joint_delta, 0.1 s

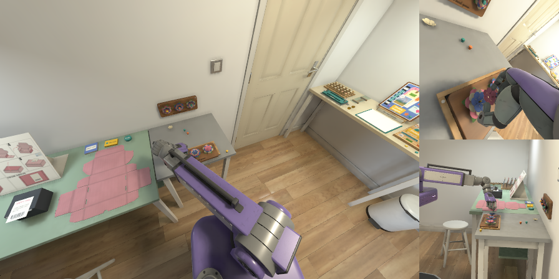R joints -39 82 61 -37 -82 94, 550 264 62, 0 0 -100, 65 -76 0, 14, tips 17 25 104, 17 71 105, 7 36 84, -8 31 76, -18 32 69. Torso joints 641. Base. Camera 31 161 816, 63 -10 -77, -15 -99 0

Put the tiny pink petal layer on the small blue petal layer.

R498493502499504506499t500501500i500499500m500500501r500499500l501500500 B500500500
